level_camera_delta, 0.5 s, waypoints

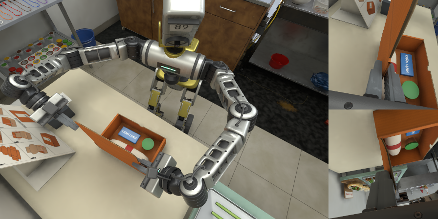R -312 541 241, 67 65 -36, 48 0 88, 0. L -71 542 114, -75 51 41, 48 0 88, 6. Base. Camera 728, 3 86 51, 100 -3 0

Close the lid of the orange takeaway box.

R553500513500499500500 L497501499500498500494 B500500500
